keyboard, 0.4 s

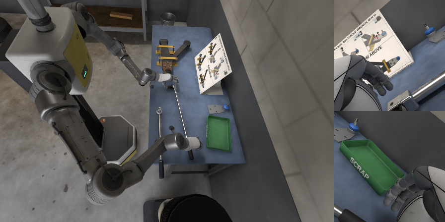R 199 900 285, 6 100 3, 98 -7 19, 43, tips 14 21 134, 25 81 135, 7 80 136, -11 81 131. L 106 984 799, 46 88 8, -87 47 -14, 64, tips 12 -11 134, 24 -91 135, 7 -91 135, -11 -92 132. Base. Camera 1025, 6 87 50, 100 -7 0

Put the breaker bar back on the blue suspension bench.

L> d12 r22 w3 x3
